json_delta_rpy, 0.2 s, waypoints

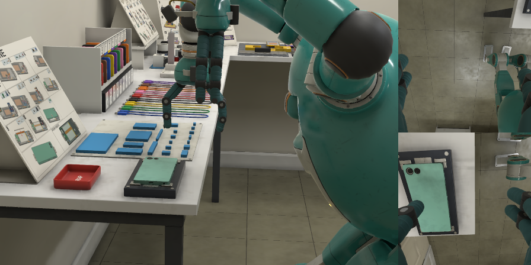R 378 51 886, 0 0 -100, -100 -2 0, 100, tips 0 -59 146, 12 58 147, -12 58 147. L 321 382 1038, 0 0 -100, 0 -100 0, 126, tips 0 75 145, 12 -74 147, -12 -74 147. Base. Camera 250 1468 1251, 8 -96 -26, -100 -9 2

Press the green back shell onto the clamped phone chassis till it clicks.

{"right": {"position": {"x": -9.5, "y": -14.4, "z": 25.3}, "rotation": {"roll": -0.3, "pitch": 0.4, "yaw": 0.0}, "thumb": {"thumb_x": 0.0, "thumb_y": 0.0, "thumb_z": -0.4}, "index": {"index_x": 0.0, "index_y": 0.5, "index_z": -0.4}, "middle": {"middle_x": 0.0, "middle_y": 0.5, "middle_z": -0.4}}, "left": {"position": {"x": 0.4, "y": 0.1, "z": 0.0}}, "base": {"forward": 0.1, "left": 0.1, "turn_left": 0.0}}
